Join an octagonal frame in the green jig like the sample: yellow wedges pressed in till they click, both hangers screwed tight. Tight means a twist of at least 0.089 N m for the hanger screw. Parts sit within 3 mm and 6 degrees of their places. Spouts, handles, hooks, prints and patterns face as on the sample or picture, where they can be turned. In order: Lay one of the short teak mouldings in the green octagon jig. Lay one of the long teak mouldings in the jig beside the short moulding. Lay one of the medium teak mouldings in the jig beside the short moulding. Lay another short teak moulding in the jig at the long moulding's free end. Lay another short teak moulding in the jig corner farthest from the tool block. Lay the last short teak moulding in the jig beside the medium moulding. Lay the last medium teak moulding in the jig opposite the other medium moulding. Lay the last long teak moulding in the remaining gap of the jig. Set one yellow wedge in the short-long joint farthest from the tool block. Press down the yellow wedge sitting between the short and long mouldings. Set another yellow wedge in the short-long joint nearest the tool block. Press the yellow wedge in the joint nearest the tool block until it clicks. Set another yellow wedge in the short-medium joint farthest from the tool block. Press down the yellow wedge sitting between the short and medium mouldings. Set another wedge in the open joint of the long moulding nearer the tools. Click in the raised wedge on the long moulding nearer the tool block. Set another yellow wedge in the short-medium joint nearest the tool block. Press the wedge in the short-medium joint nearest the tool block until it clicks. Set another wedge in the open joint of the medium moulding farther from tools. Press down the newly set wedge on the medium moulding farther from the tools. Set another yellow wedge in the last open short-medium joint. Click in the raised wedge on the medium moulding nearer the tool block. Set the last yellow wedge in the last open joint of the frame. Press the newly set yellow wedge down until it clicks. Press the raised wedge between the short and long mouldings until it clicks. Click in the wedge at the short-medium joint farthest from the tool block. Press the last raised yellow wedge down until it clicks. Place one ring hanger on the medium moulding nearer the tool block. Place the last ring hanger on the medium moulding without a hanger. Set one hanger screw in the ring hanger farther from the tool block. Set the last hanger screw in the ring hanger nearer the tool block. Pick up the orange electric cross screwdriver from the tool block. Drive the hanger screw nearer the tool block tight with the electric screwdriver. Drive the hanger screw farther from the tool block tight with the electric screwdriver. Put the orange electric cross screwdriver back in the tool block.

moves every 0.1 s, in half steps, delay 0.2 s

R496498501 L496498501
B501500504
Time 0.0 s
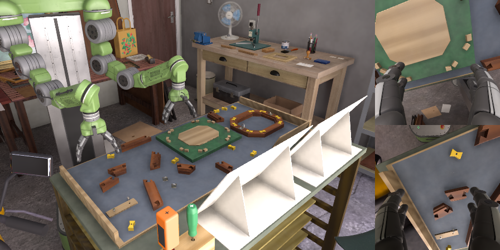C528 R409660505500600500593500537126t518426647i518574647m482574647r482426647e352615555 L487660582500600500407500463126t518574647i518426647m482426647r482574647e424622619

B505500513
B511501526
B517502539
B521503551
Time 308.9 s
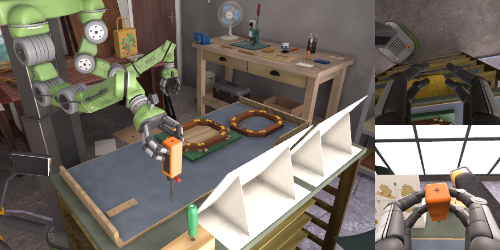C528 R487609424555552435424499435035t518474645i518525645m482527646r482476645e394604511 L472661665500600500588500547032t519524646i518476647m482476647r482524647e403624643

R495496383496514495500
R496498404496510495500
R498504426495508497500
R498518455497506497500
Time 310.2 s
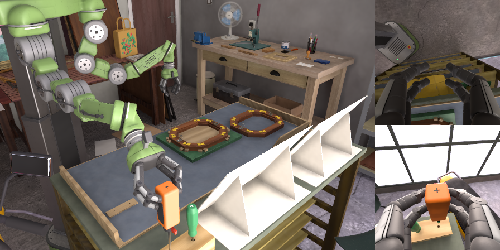C528 R485617388548547426416500446035t519474645i518525645m482526645r482475645e402594491 L472661665500600500588500547032t519524646i518476647m482476647r482524647e403624643

R498494507
hold
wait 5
R492506508
R489518513
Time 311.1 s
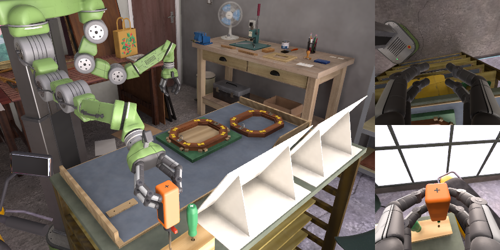C528 R485617389548547426416500446035t519474645i518525645m482526645r482475645e402594491 L472661665500600500588500547032t519524646i518476647m482476647r482524647e403624643

R491526511
R495526505
R497530503
R497540503
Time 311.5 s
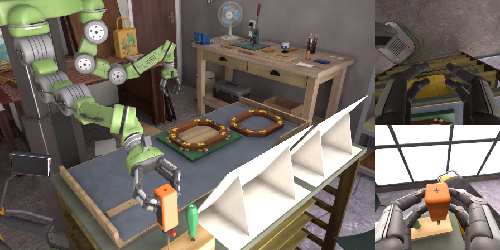C528 R484621390548547426416500446035t519474645i518525645m482526645r482475645e401597492 L472661665500600500588500547032t519524646i518476647m482476647r482524647e403624643

R497546503
R497550503
R497542503
R497530505
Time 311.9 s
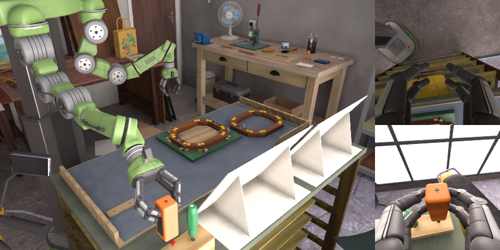C528 R484630390548547426416500446035t519474645i518525645m482526645r482475645e400600493 L472661665500600500588500547032t519524646i518476647m482476647r482524647e403624643

R497514505
hold
R497496503
hold
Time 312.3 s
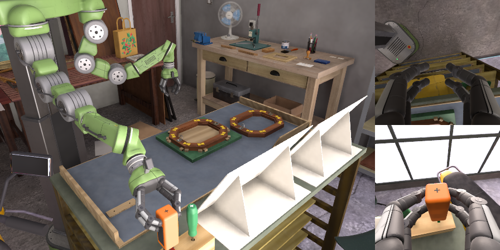C528 R484636390548547426416500446035t519474645i518525645m482526645r482475645e400603493 L472661665500600500588500547032t519524646i518476647m482476647r482524647e403624643

R497498503t500525491i499463482m499462481r499535484
R499500502t500509498i500486496m500486496r500513497
R499502502t500499500i500500501m500500501r500500501
Rt500499500i500501500m500501500r500499500
Rt500499499i500502500m500502500r500499499
